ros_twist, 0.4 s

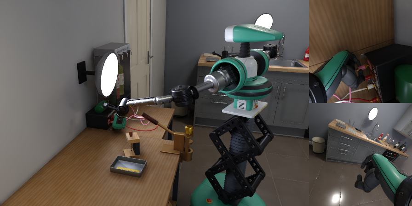R 389 -569 200, 24 -26 -94, 1 -96 27, 12, tips 17 28 106, 17 66 107, 7 43 74, -10 40 66, -21 39 59. L 574 565 37, 76 -51 -40, 19 -43 89, 1, tips 18 -36 106, 18 -57 108, 6 -45 63, -10 -43 56, -22 -42 51. Base. Camera -488 1498 720, 58 -73 -37, -78 -63 2

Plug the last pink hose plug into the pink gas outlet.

right_twist: {linear: {x: 0.000, y: 0.000, z: 0.000}, angular: {x: 0.00, y: 0.00, z: 0.00}}
right_gripper: {position: 0.012}
right_thumb: {thumb_x: 0.000, thumb_y: 0.000, thumb_z: 0.000}
right_index: {index_x: 0.000, index_y: 0.000, index_z: 0.000}
right_middle: {middle_x: 0.000, middle_y: 0.000, middle_z: 0.000}
right_ring: {ring_x: 0.000, ring_y: 0.000, ring_z: 0.000}
right_little: {little_x: 0.000, little_y: 0.000, little_z: 0.000}
left_twist: {linear: {x: 0.007, y: 0.011, z: 0.006}, angular: {x: 0.03, y: -0.09, z: 0.21}}
left_gripper: {position: 0.001}
left_thumb: {thumb_x: 0.000, thumb_y: 0.000, thumb_z: 0.000}
left_index: {index_x: 0.000, index_y: 0.000, index_z: 0.000}
left_middle: {middle_x: 0.000, middle_y: 0.000, middle_z: 0.000}
left_ring: {ring_x: 0.000, ring_y: 0.000, ring_z: 0.000}
left_little: {little_x: 0.000, little_y: 0.000, little_z: 0.000}
cmd_vel: {linear: {x: 0.000, y: 0.000}, angular: {z: 0.000}}
